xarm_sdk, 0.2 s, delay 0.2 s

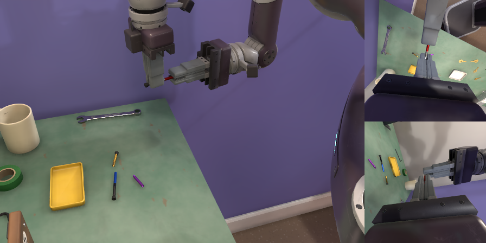R 481 -109 210, 53 85 0, 1 -1 100, 5. L 507 -65 217, -2 -3 -100, -85 53 0, 5. Camera 166 476 614, 36 -70 -62, -89 -46 1
right.set_servo_cartesian([481.1, -108.6, 210.0, 89.9, -0.5, 147.9])
right.set_gripper_position(44)
left.set_servo_cartesian([507.1, -64.8, 217.5, 179.8, -2.3, -122.3])
left.set_gripper_position(41)

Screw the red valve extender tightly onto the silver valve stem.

right.set_servo_cartesian([481.3, -108.6, 209.8, 89.7, -54.1, 148.1])
right.set_gripper_position(38)
left.set_servo_cartesian([507.5, -64.9, 217.6, 179.9, -2.3, -122.3])
left.set_gripper_position(0)
